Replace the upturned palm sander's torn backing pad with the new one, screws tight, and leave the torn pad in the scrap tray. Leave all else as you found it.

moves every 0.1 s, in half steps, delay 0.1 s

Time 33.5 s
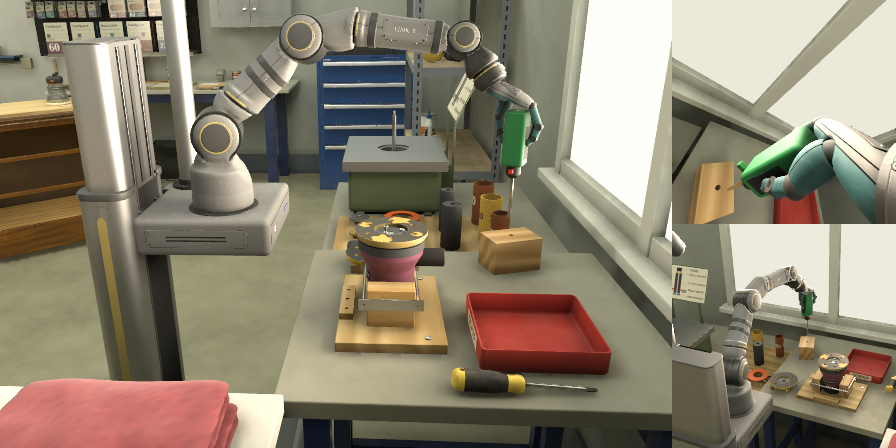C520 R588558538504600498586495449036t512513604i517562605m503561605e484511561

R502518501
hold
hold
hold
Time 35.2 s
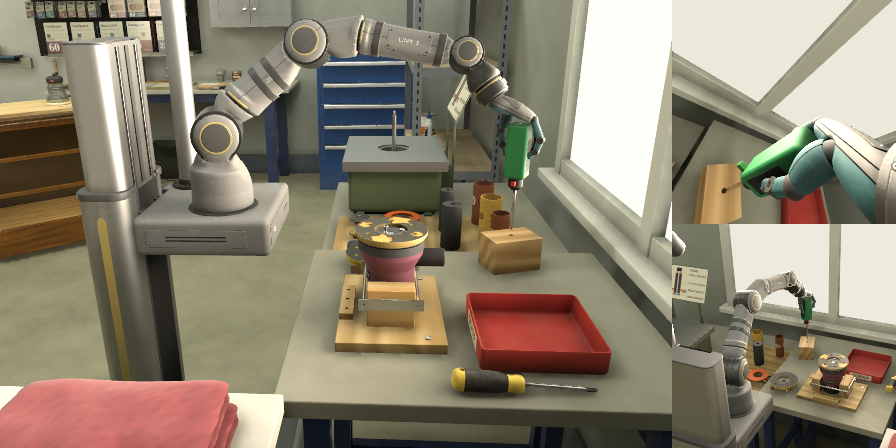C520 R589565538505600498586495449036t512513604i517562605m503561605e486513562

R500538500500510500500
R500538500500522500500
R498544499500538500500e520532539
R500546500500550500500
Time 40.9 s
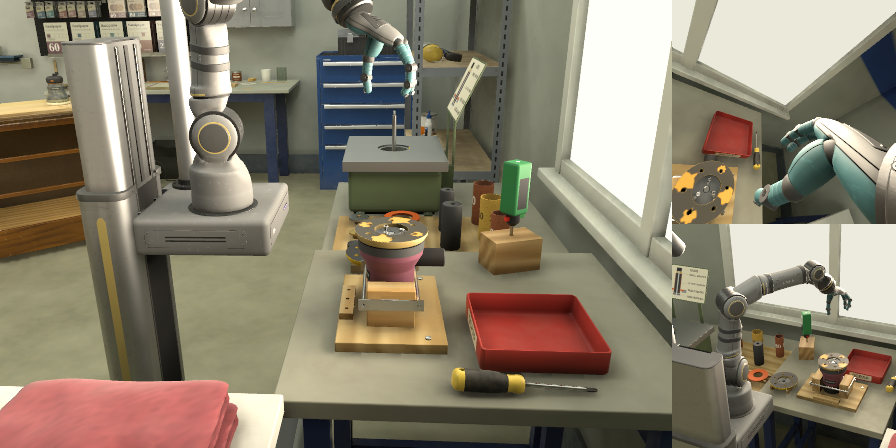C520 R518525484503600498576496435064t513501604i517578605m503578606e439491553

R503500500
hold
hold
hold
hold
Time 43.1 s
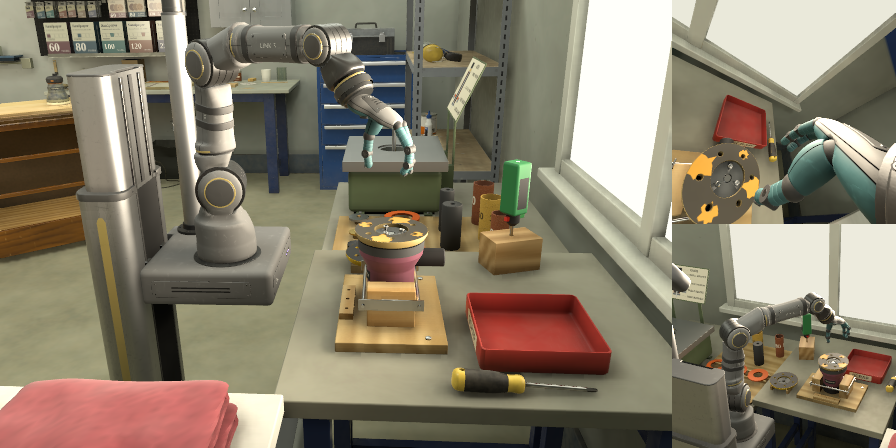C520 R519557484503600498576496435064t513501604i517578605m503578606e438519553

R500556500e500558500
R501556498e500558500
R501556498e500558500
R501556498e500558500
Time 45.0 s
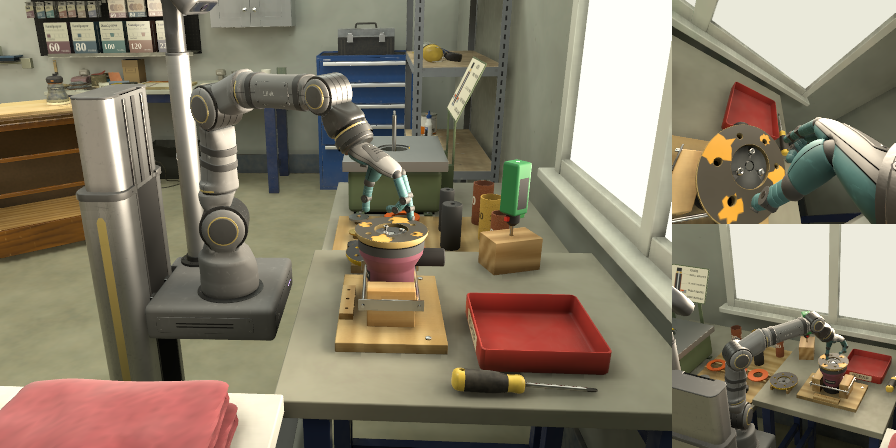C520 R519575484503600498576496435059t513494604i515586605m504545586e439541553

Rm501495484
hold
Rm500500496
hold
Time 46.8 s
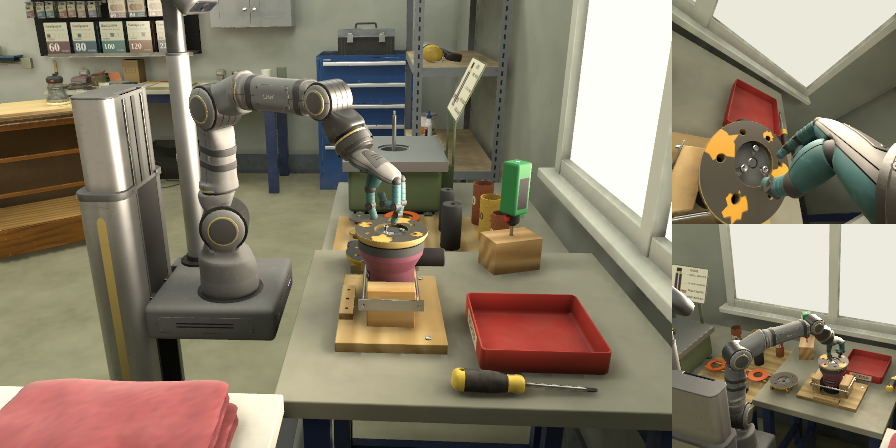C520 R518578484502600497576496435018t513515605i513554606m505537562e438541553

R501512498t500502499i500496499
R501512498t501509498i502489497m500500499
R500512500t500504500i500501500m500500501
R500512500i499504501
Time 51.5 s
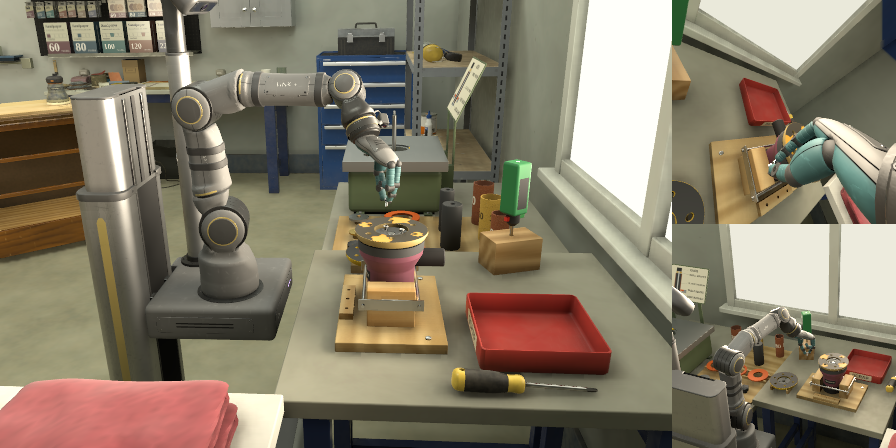C520 R522581521501600497545497411000t513530604i513549605m505537560e430541557

R503598595500558500500
R501598581501552498500
R501594568501544498500
R501586550501534498500
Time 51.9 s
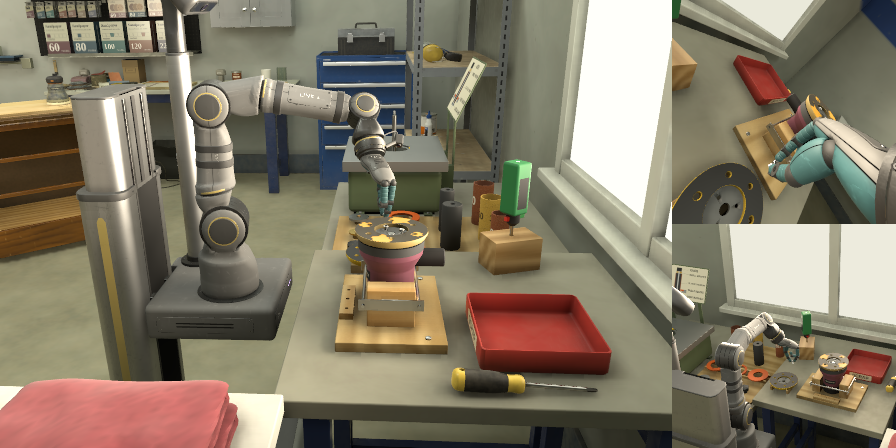C520 R522594534500600496520496402000t513530604i513549605m505537560e436541558

R501576534502524501500
R501566518
R499554507
R500536503
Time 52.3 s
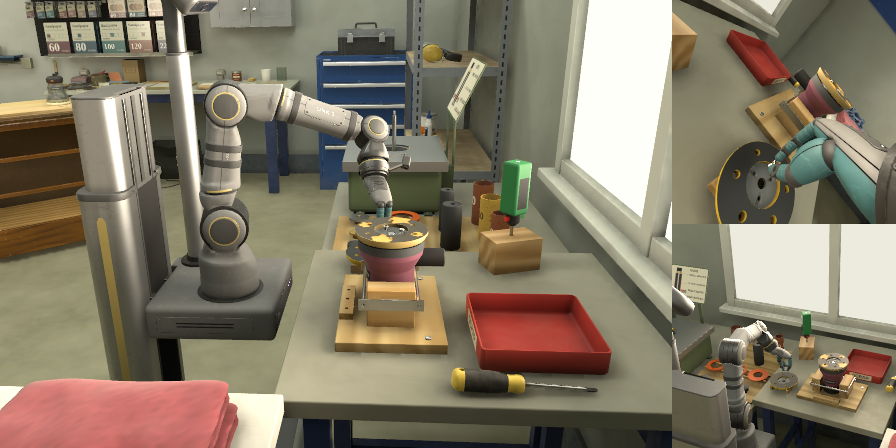C520 R522607541500600497504497400000t513530604i513549605m505537560e443541560

hold
hold
hold
hold
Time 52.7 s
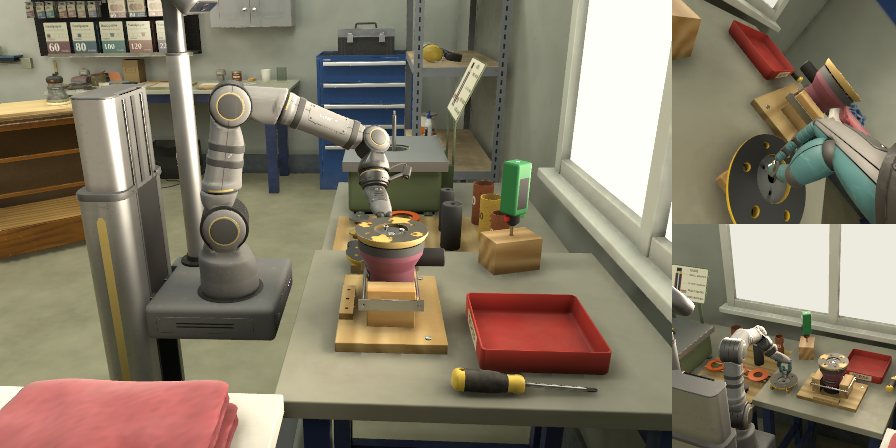C520 R522612542500600497503497400000t513530604i513549605m505537560e445541560

R503506497
R504514498
R504518498
R503520500
R501520498
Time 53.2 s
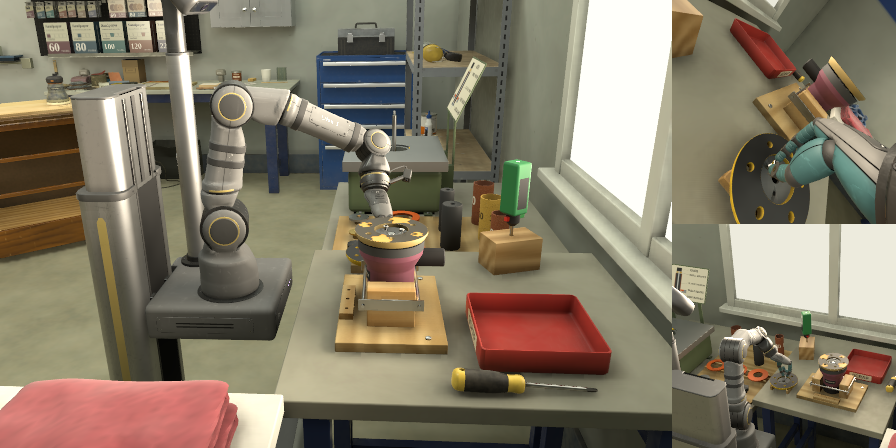C520 R523614542500600497503497400000t513530604i513549605m505537560e446541560

R501518498
R501512498
Rt500501500
Ri500499500
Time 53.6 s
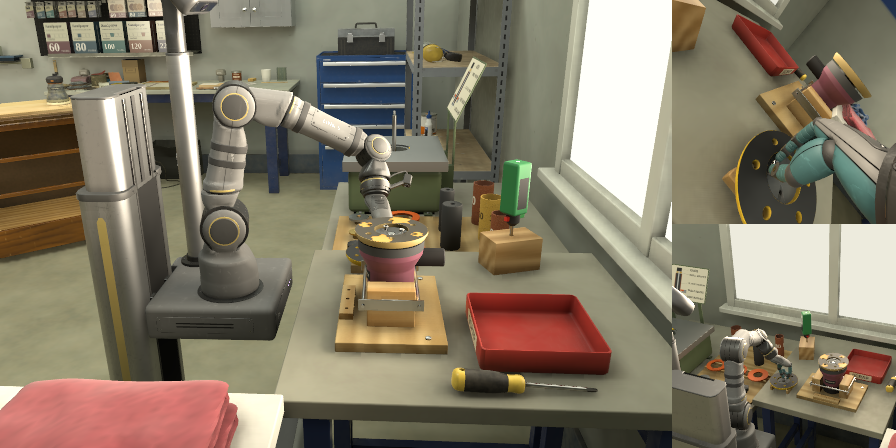C520 R523616542500600497503497400000t513530604i513549605m505537560e447541560

Rt500499500i500501500
Rt500498500i500501500
Ri500502500
Rt500498500
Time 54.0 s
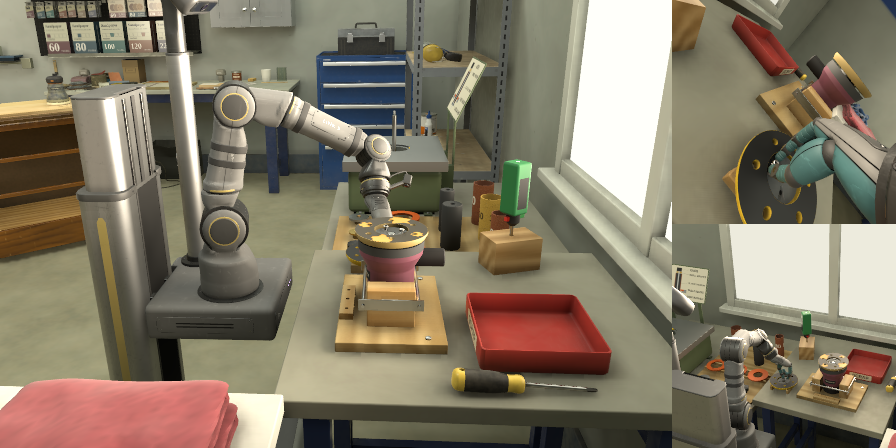C520 R523616542500600497503497400001t513530604i513550605m505537560e447541560

hold
Rt500498500i499500500
Ri500499500
Rt500498500i500499500
Ri500500499
Ri500501500
Ri500501500
R500492500
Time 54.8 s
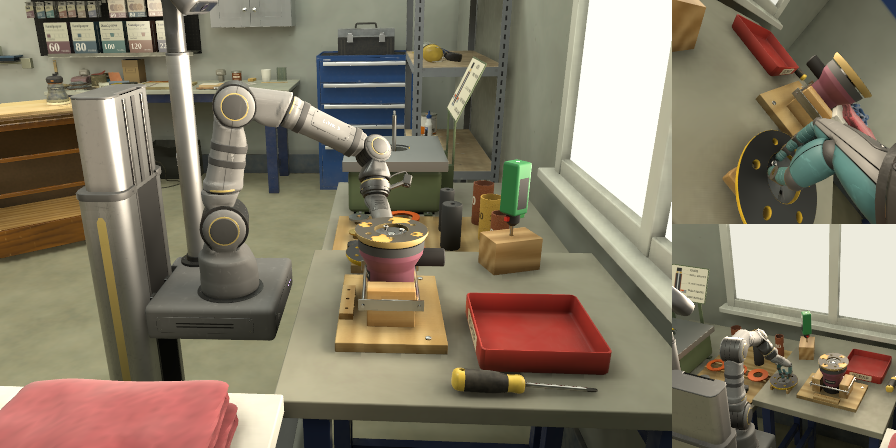C520 R523617542500600497503497400004t513527604i513551605m505537560e447541560

R500474500
R499446494m500500501
R501416486
R500394469i500501500m500500502
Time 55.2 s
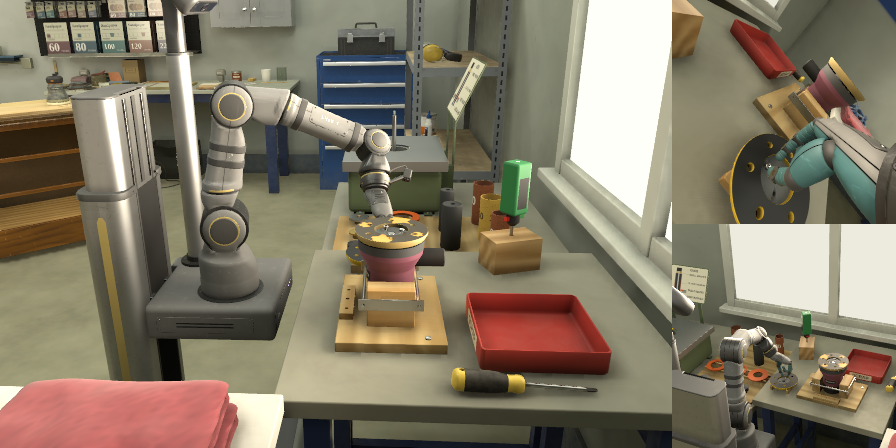C520 R523610541500600497504497400004t513527604i513551605m505537561e444541560

R500384449
R499382432500502500500
R499384419
R499390409
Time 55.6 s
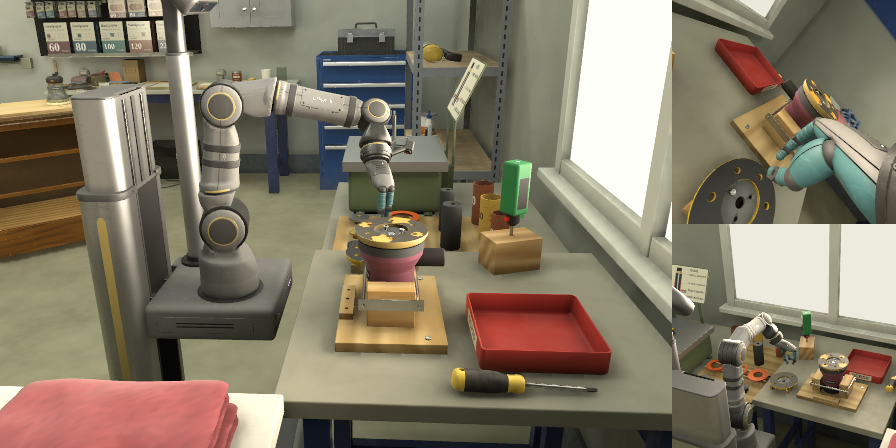C520 R522594534500600497503497400005t513527604i513552605m505537562e441541559

R502400399498500499500
R504418387
R508440375
R513464366
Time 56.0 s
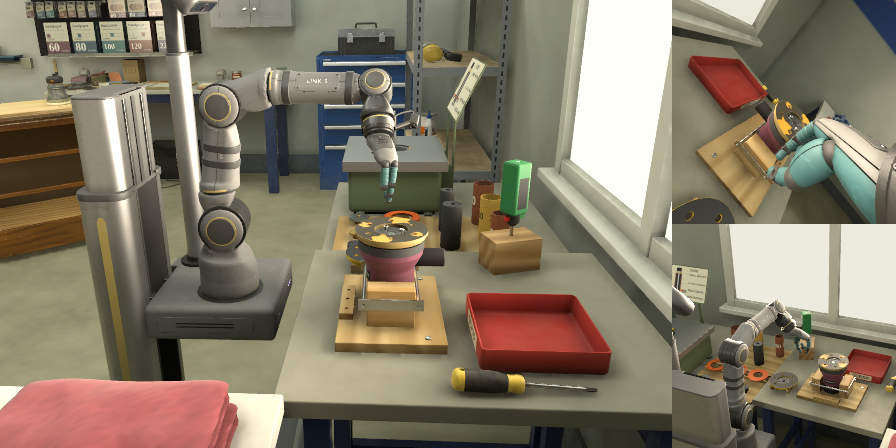C520 R522578518500600497503497400005t513527604i513552605m505537562e441541558

R515486360
R515502368
R514514385
R511524414
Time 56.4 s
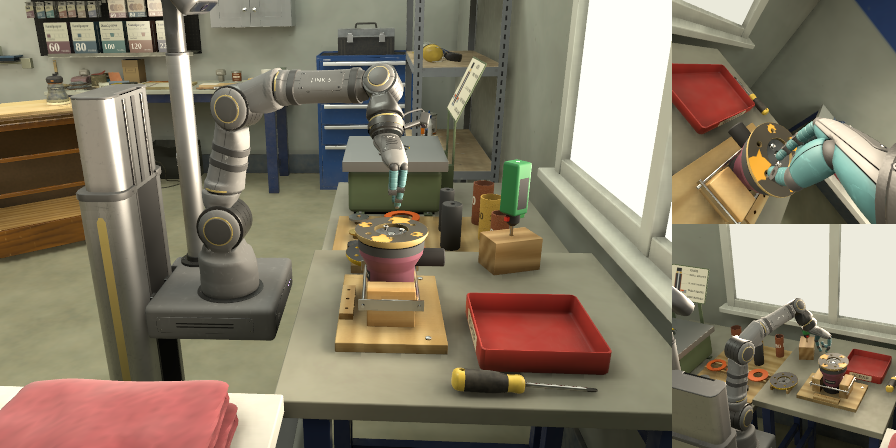C520 R525576494500600497503497400005t513527604i513552605m505537562e451542554

R508534445
R504534473
R502524488
hold
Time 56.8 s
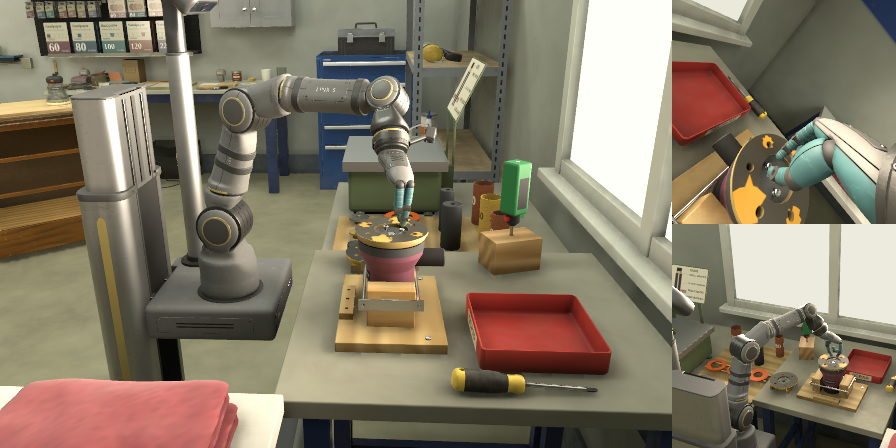C520 R526580488500600497503497400005t513527604i513552605m505537562e454543553

hold
hold
R502502501
R500502503
R500506503
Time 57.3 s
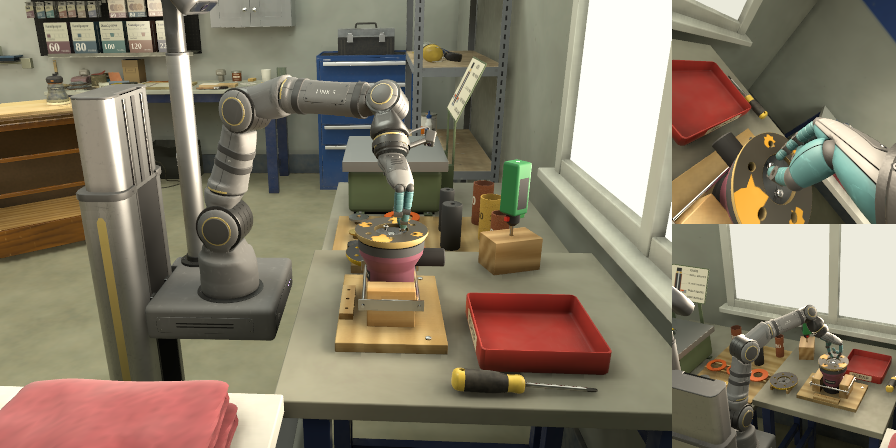C520 R525582488500600497503497400005t513527604i513552605m505537562e453543553

R499510502
R500512500
R500512500
R501508498
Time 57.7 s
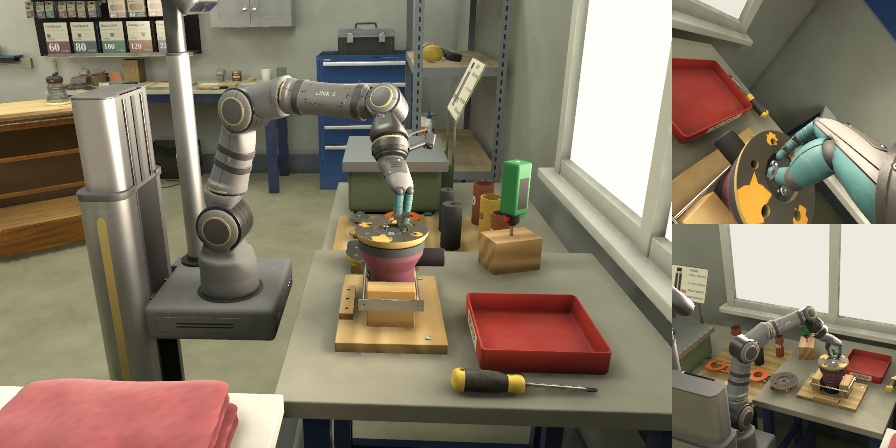C520 R525583488500600497503497400005t513527604i513552605m505537562e453543553

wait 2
Rt500502500i500499500
Rt500504500i500497500
hold
Rt500504500i500496500
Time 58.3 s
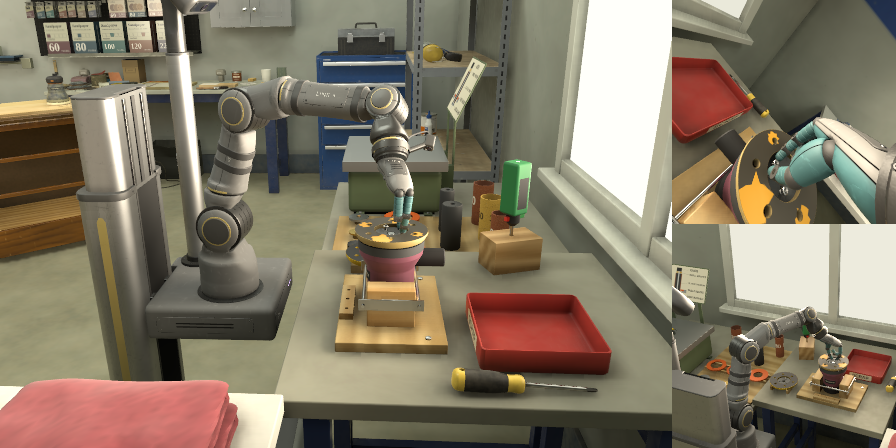C520 R525583488500600497503497400002t513529604i513550605m505537562e453543553

Rt500504500i500496500
Rt500504500i500501500
Rt500501499i500498499
Rm500500499
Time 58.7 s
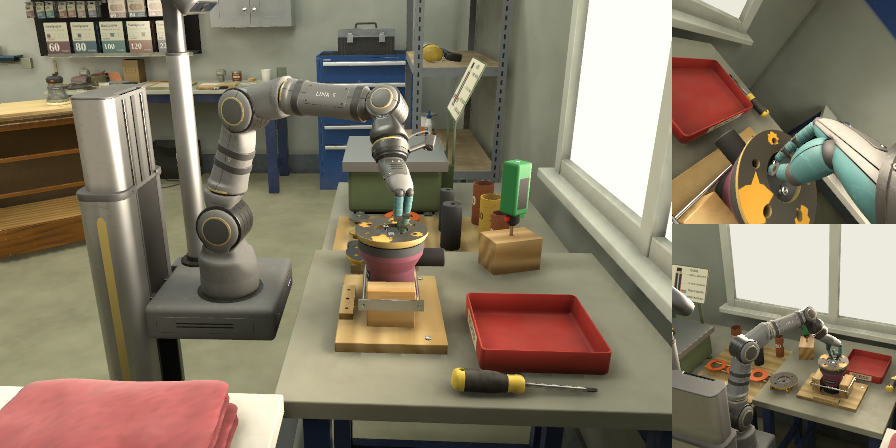C520 R525583488501600497503497400000t513530605i513550606m505537562e453543553

Rt500502499i501496499m500500498
R500498500
R500494500
R502486501
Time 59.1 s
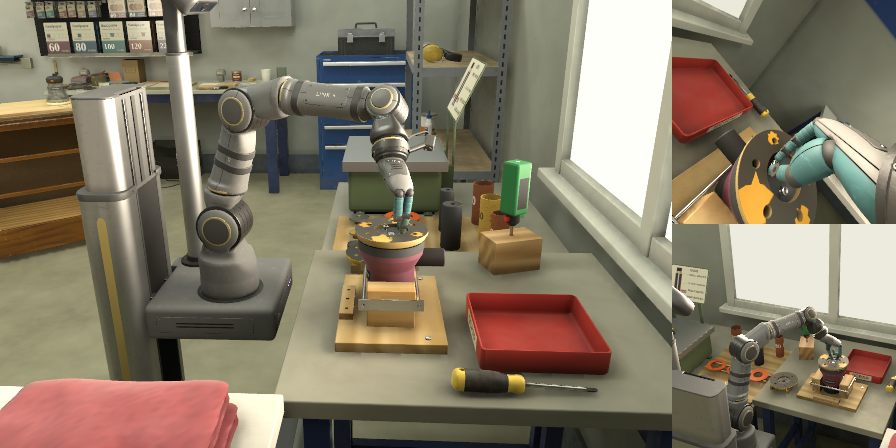C520 R525583488500600497503497400000t513530604i514549605m505537560e453543553

R502478501
R502472501
R500470500
R501476498
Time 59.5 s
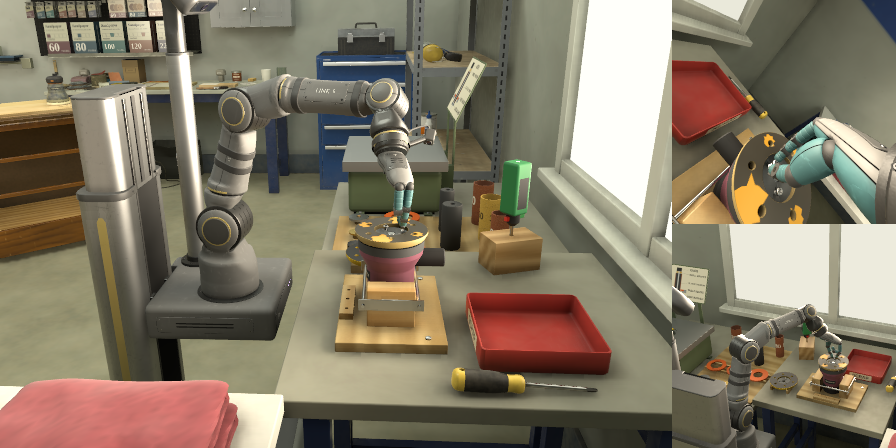C520 R525580488500600497503497400000t513530604i514548605m505537560e453543553

hold
R501494498
hold
hold
R496498515500496500500
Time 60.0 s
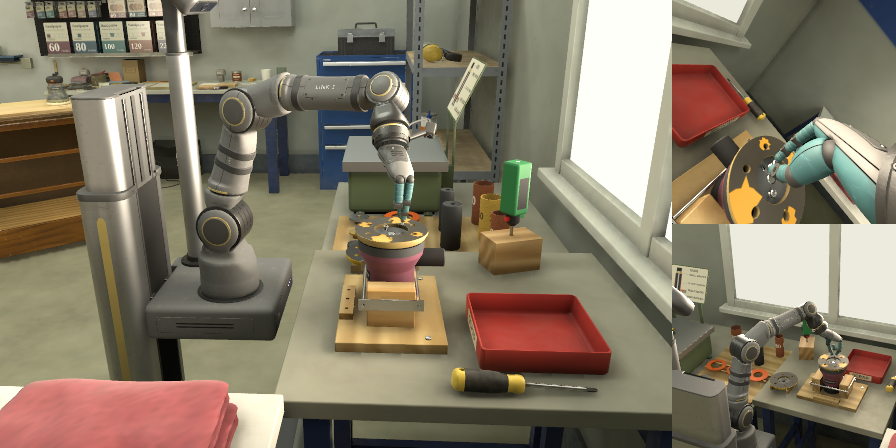C520 R525578488500600497503497400000t513530604i514548605m505537560e454543553

R491498536500488500500
R482494570500478500500
R476494599500468500500
R470496623500460500500
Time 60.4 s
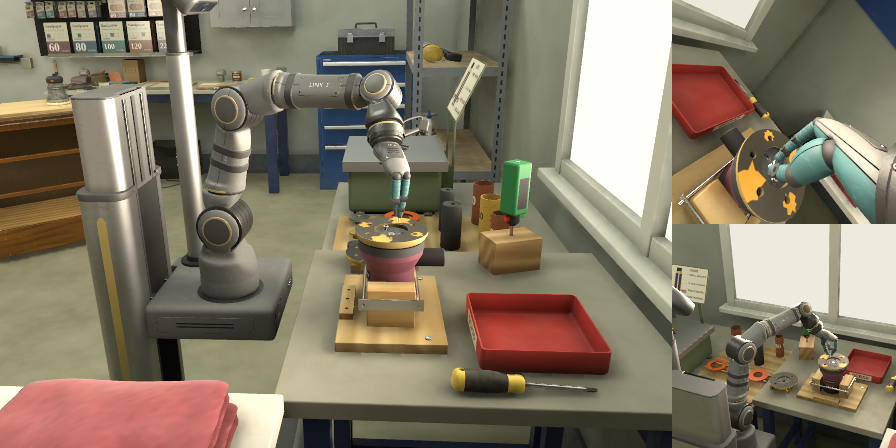C520 R524577494501600497510497401000t513530604i514548605m505537560e449542554

R467506636500454500500
R467528636500448500500
R471552631502442501500e396510498
R478580616500438503500
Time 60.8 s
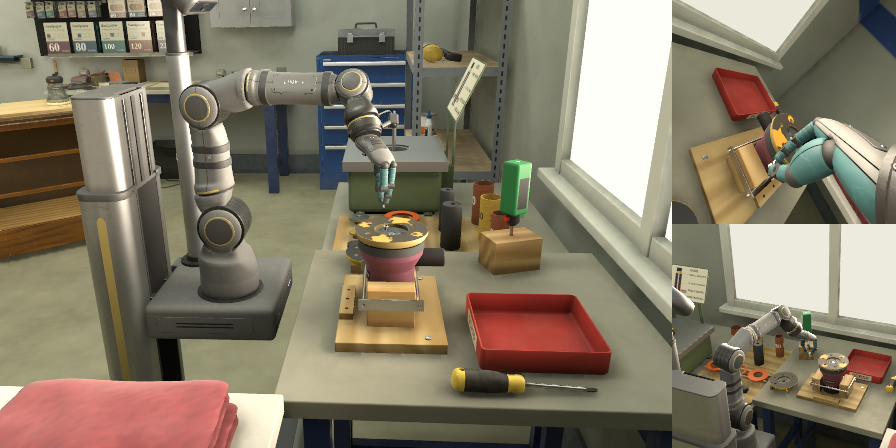C520 R519579515502600496535496406000t513530604i514548605m505537560e432541558

R484600603500436503500
R488610585502440501500
R490606572502446501500
R493596553503460500500
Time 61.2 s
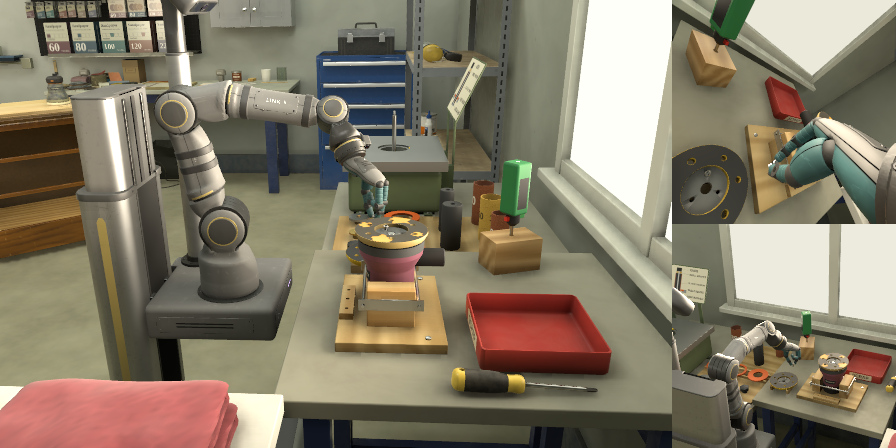C520 R516594532502600496564496423000t513530604i514548605m505537560e419543556

R495584537502472501500
R499572520502484501500
R500560510
R500540503
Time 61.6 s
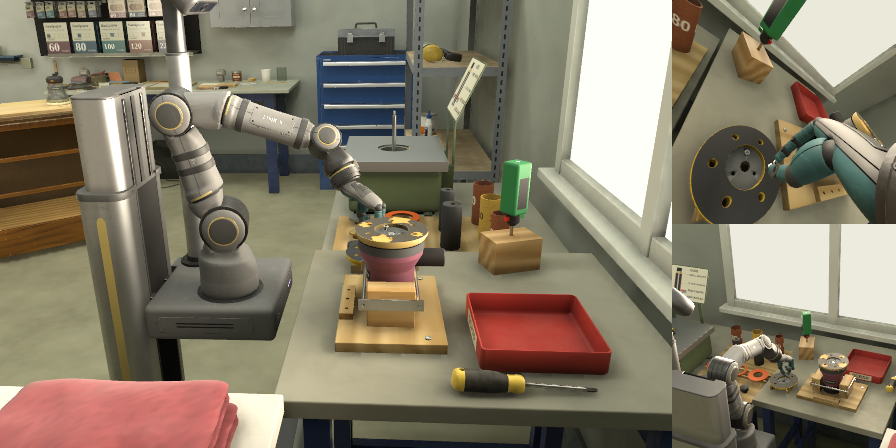C520 R516609538502600497576496435000t513530604i514548605m505537560e417544556

hold
hold
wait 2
R500508500
R500514500
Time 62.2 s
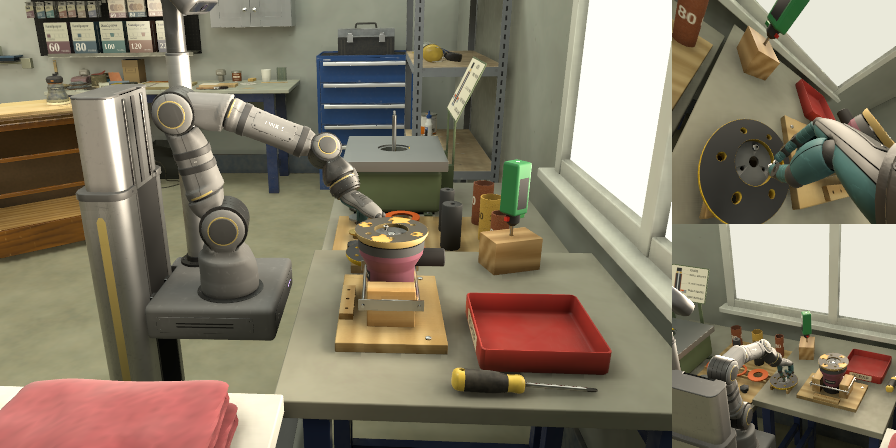C520 R516612538502600498576497435000t513530604i514548605m505537560e418543556

R500520500
R500520500
R500520500
R500518500
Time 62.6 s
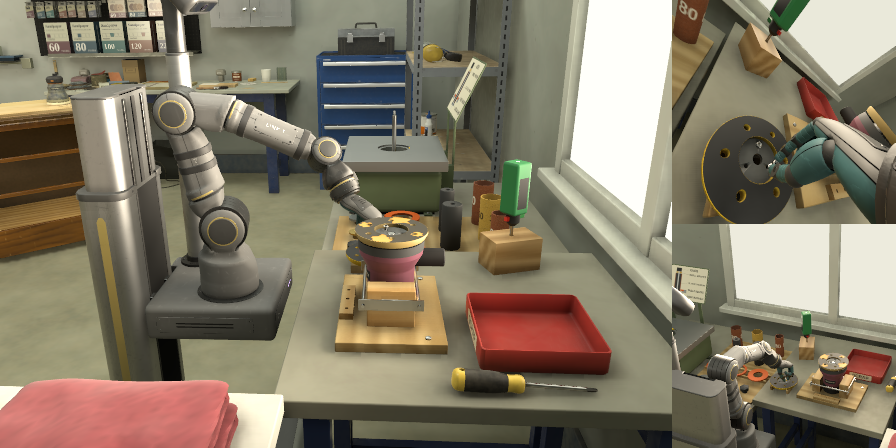C520 R515614538502600497576497435000t513530604i514548605m505537560e418543556

R501514498
Rt501502500i500498500
Rt500501500i500499500
Rt500499500i500501500
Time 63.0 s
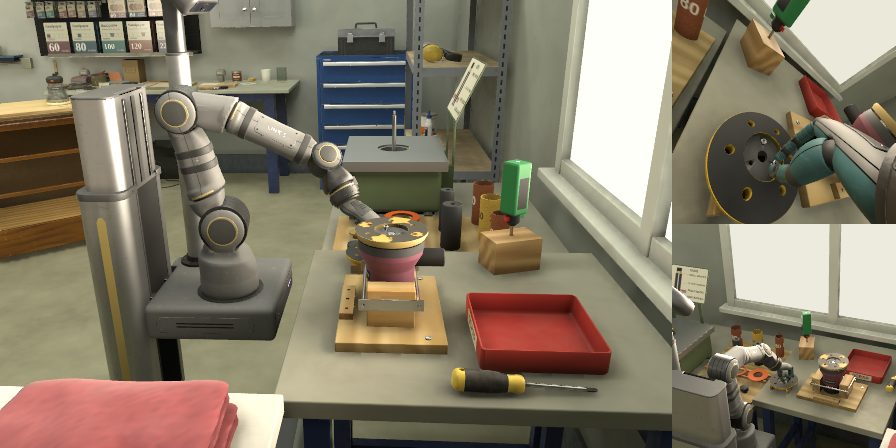C520 R515616538502600498576497435000t513530605i514549606m505537560e419543557

hold
Rt500497500i500502500
hold
hold
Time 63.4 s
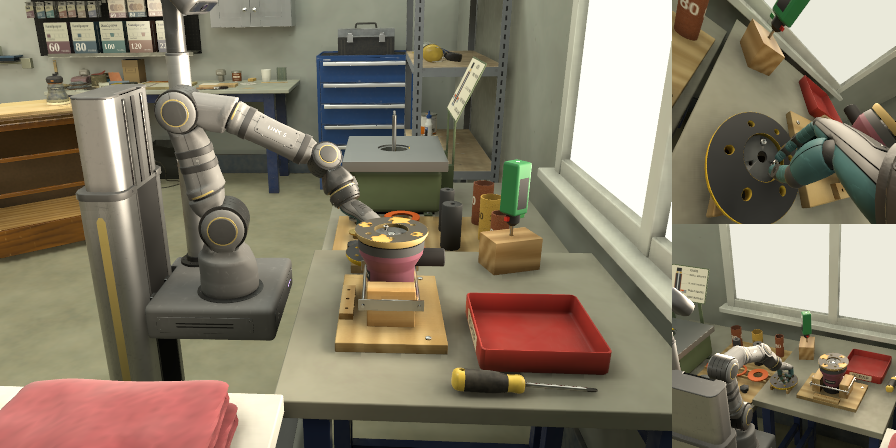C520 R515616538502600498576497435002t513529604i514550605m505537560e419543557

hold
Rt500497500
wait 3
R500482500t500498501
R501460498500498500500
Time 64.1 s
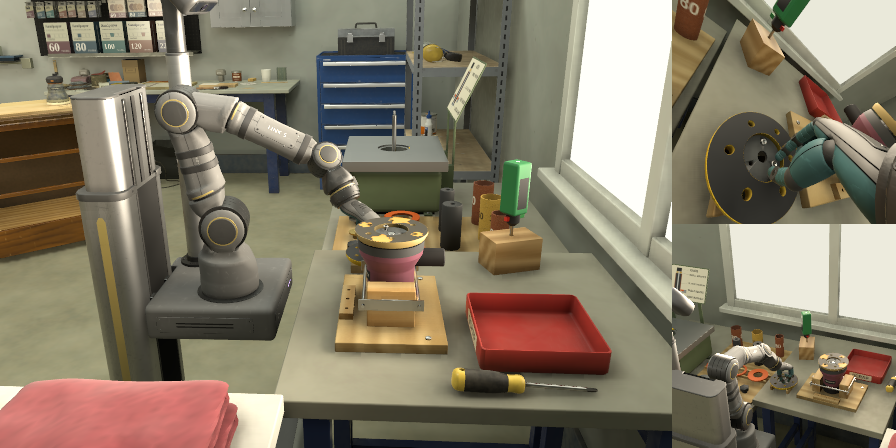C520 R515617538502600498576497435004t513527604i514551606m505537560e419543557

R502426491501490498500t500500501
R502400481501480498500t500501500m500500501
R506386464500460500500i499501500e463516457
R507384447500444500500m500500502e471518440
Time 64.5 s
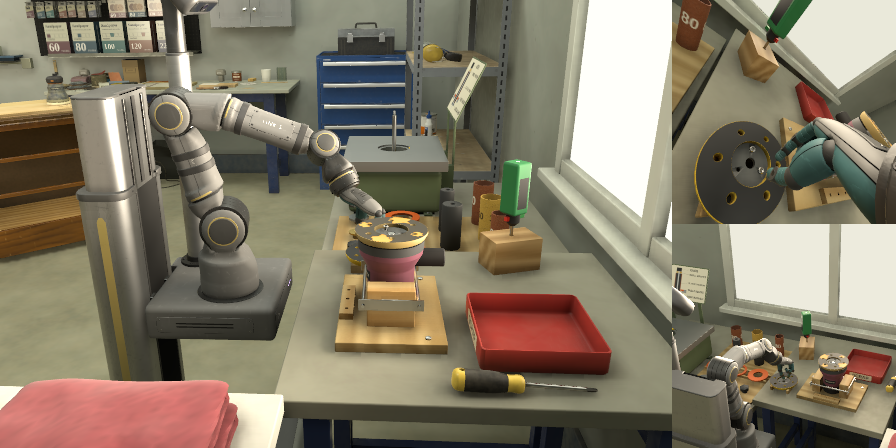C520 R516608537503600498578497438005t512526605i514551606m505537560e416544555

R509388435500430500500
R510394428500424500500
R509402422500422500500
R511414416498422499500e531516411
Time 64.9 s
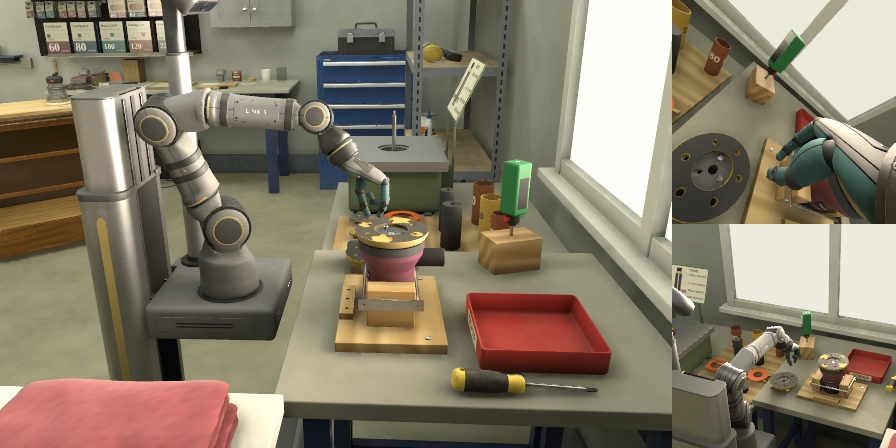C520 R516589529503600499594497467005t513526605i513552606m505537562e412547545

R510430405498422499500e546520406
R510448392498422499500e560528397
R510472379498422499500e575540391
R511490375498426499500e587552390
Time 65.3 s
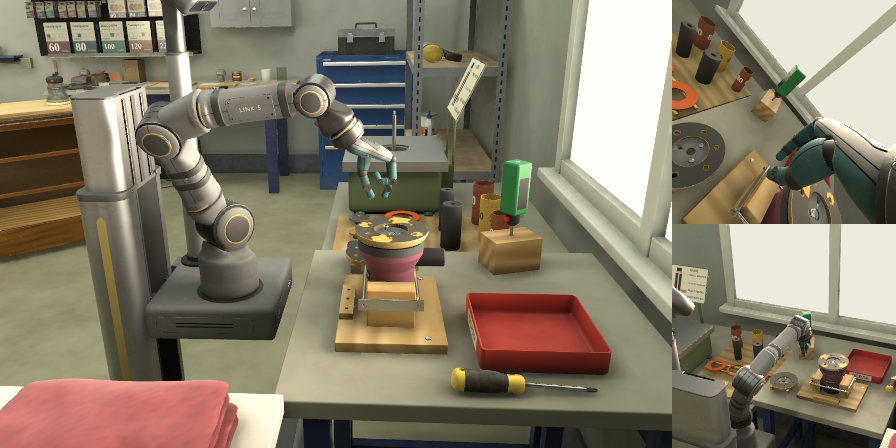C520 R518576512504600501599496514005t513526605i513552606m505537562e420551526

R512510384500436500500
R511522404499448502500
R509534435499464502500
R506540464
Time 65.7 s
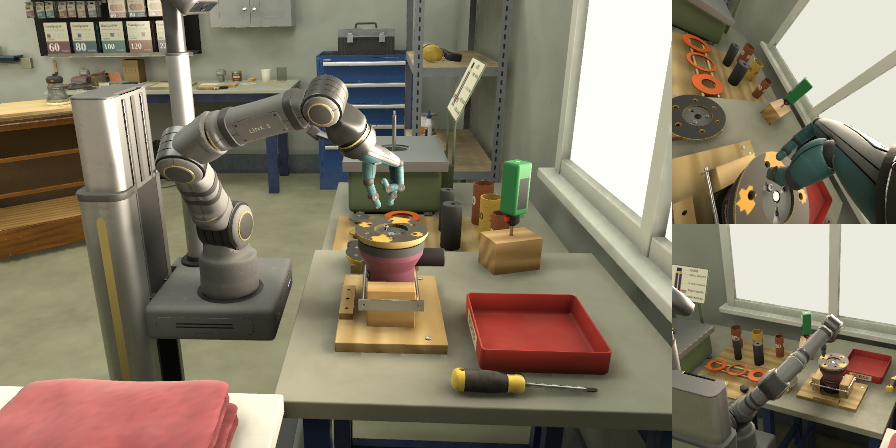C520 R519577495503600503588496547005t513526605i513552606m505537562e433560512

R503532484
hold
hold
hold
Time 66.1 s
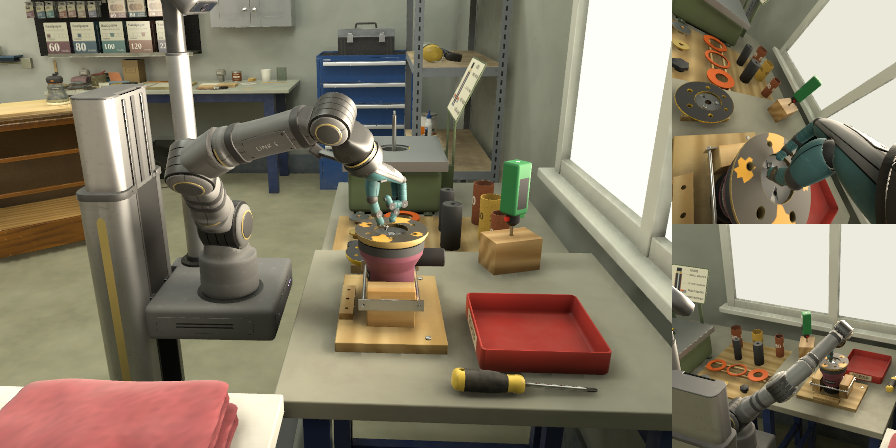C520 R519582491503600502585496552005t513526605i513552606m505537562e434562510

hold
R500500503
R500502503
R500506503
R500510503
R500512500500498500500
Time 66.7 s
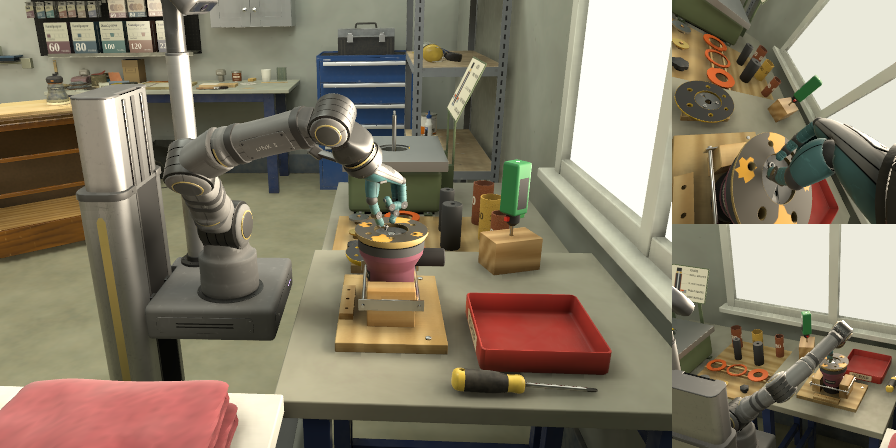C520 R519582492503600502585496552005t513526605i513552606m505537562e433562510

R500512500
hold
hold
R502502501
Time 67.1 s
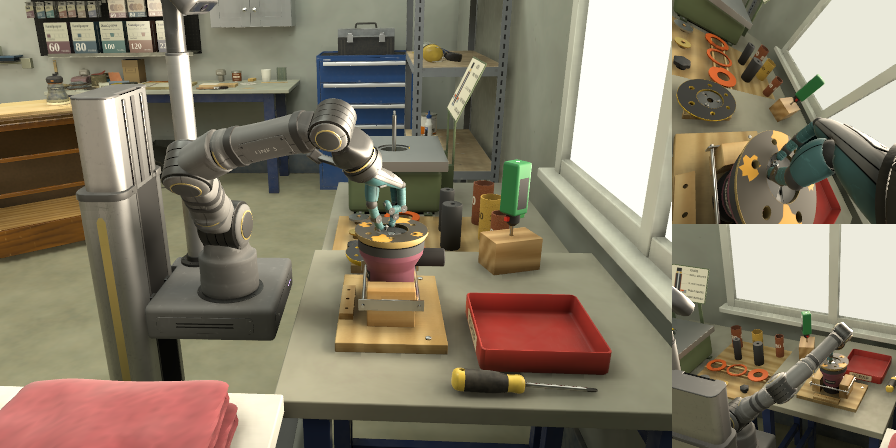C520 R519584492503600502585496553005t513526605i513552606m505537562e432562510

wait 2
Rt500503500i500496500
Rt501505500i501494500
Rt501506500i501494500
Rt500506500
Rt500502499i500496499
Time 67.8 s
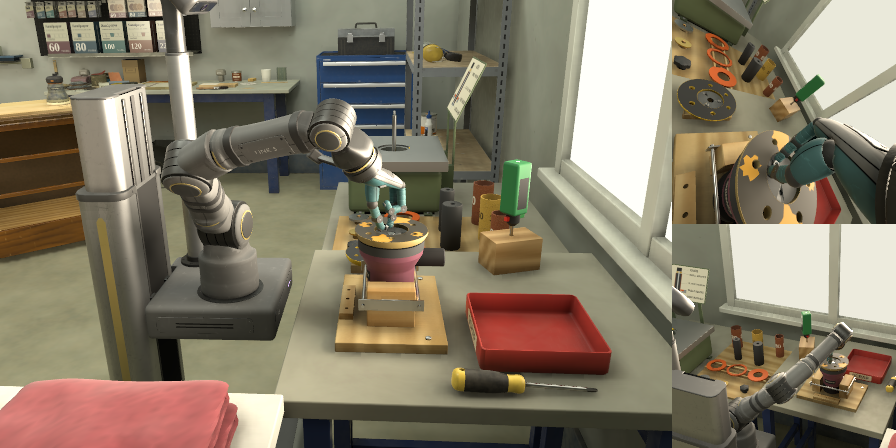C520 R519584492503600502585496553000t513529605i513548606m505537562e432562510

R500500500t500503499m500500499
R501496498m500500498
R500488500
R500478500
R500470500
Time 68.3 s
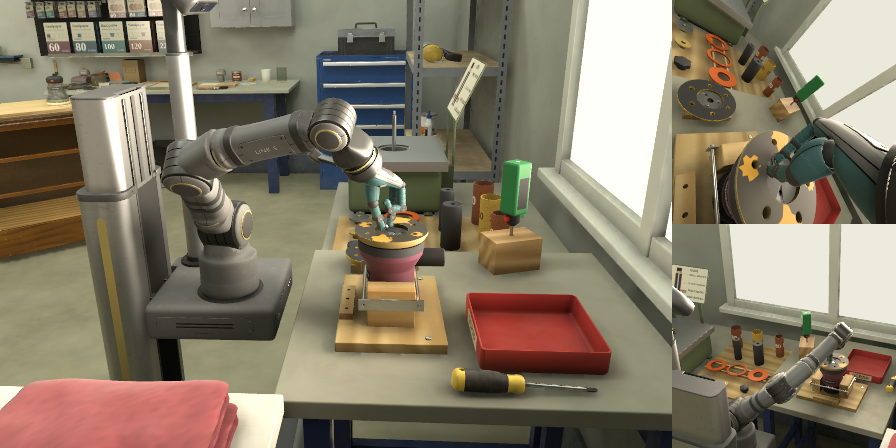C520 R519583492503600502585496553000t512530605i513548606m505537561e433562510

R502468501
R502476501
R502486501
hold
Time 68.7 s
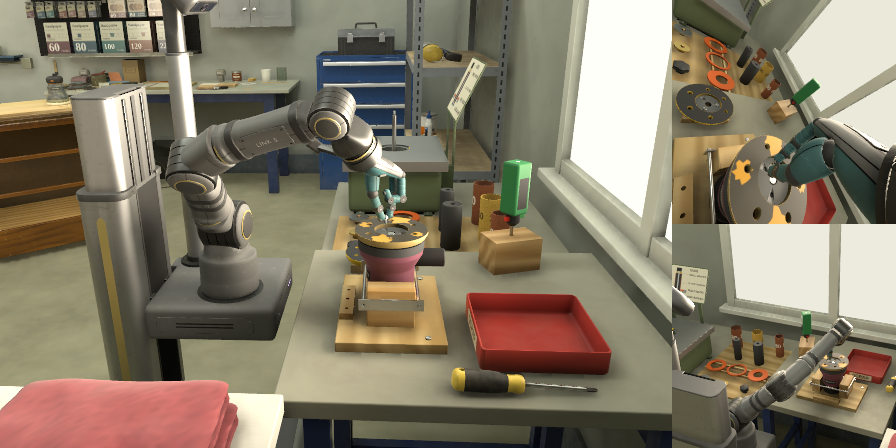C520 R519578492503600502585496553000t512530605i513548606m505537560e435561511

hold
hold
R501500518
R500498541
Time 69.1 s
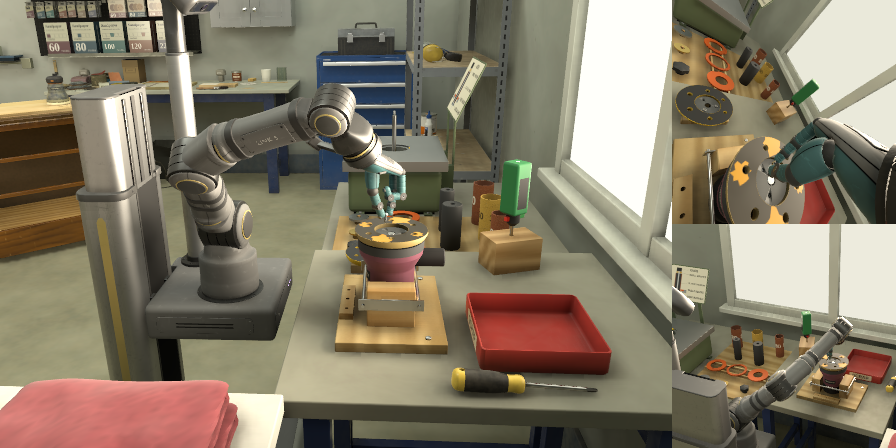C520 R519578492503600502585496553000t512530605i513548606m505537560e434561511

R498496578
R497494608
R495504630500502500500
R493518639
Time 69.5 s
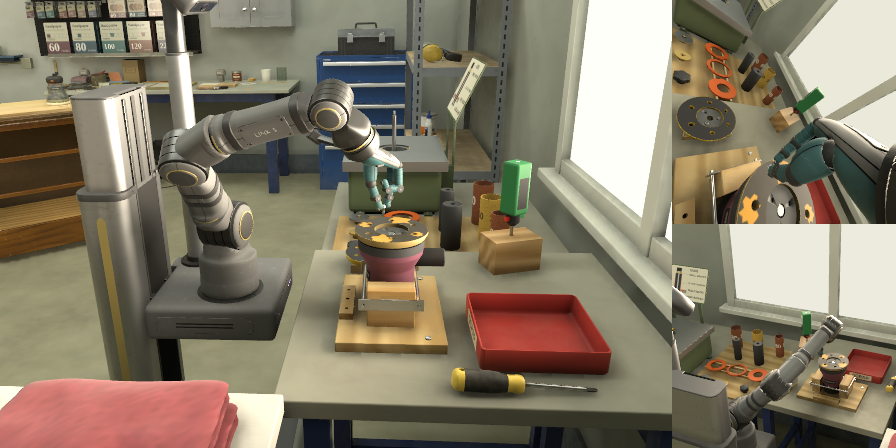C520 R519577504503600502585496553000t512530605i513548606m505537560e430558514

R493542636
R492564630
R491582619
R489594612e463502514
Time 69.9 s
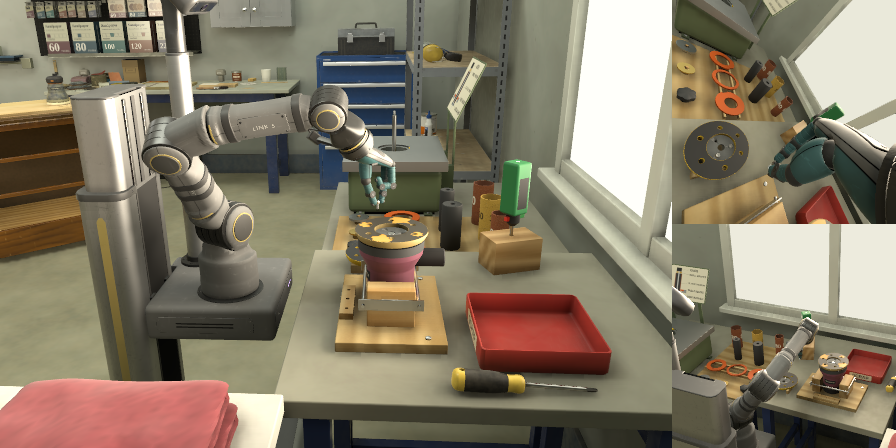C520 R518584525503600502585497552000t512530605i513548606m505537560e421555521

R489598602e472504509
R491598591e482502506
R493590569e491500505
R495582547e497498503
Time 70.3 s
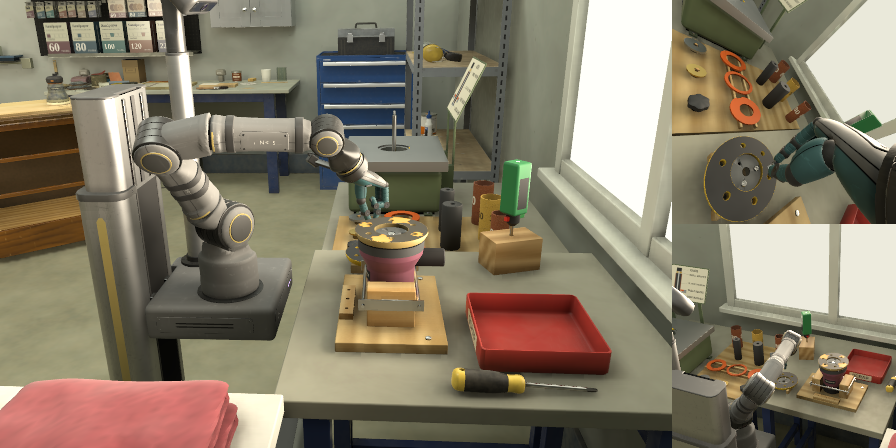C520 R516599541503600502585497552000t512530605i513548606m505537560e416555523

R499570527e503500500
R500558513e505500497
R501538506e505500497
Re503500497
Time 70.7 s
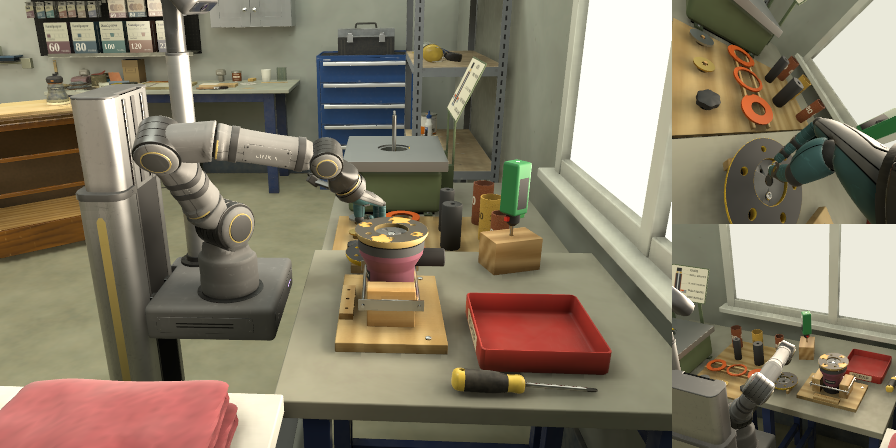C520 R516610546503600502585496552000t512530605i513548606m505537560e416554524

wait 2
R501500498
hold
R501504498
R504510498
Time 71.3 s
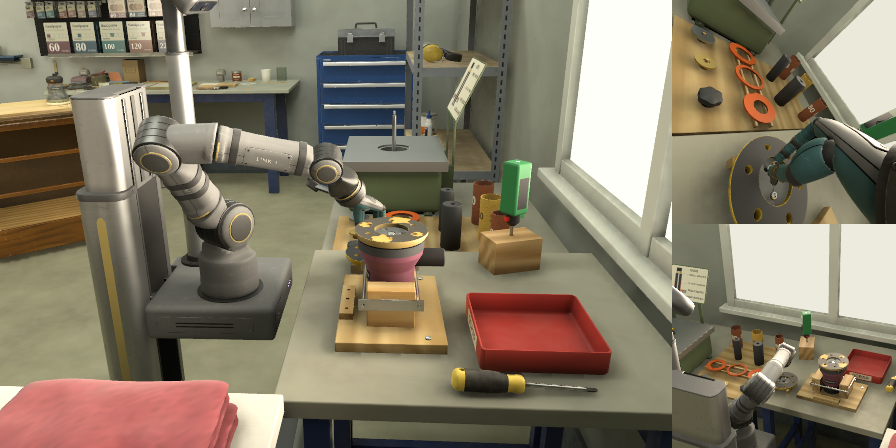C520 R516612546503600502585496552000t512530605i513548606m505537560e416554523

R506516499
R506518499
R503520500
R501520498
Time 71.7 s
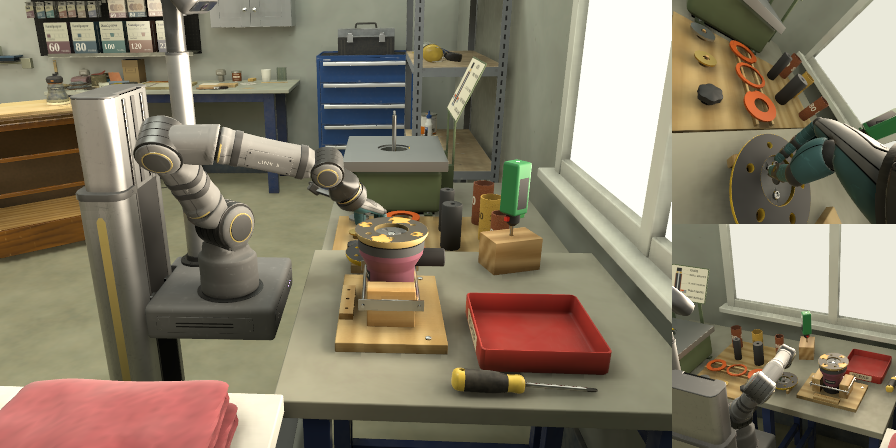C520 R516614546503600502585496552000t512530605i513548606m505537560e417554523

R501516498
hold
Rt500501499i500498499
Rt500499500i500499500
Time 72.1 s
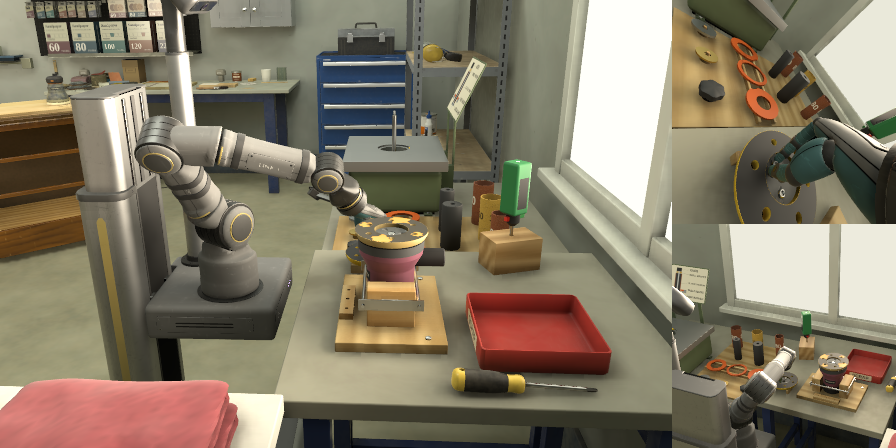C520 R516616546503600502585496552000t512530605i513548606m505537560e418554523

Ri500501500
R500502500t500498500i500502500
Rt500497500i500503500
Rt500496500
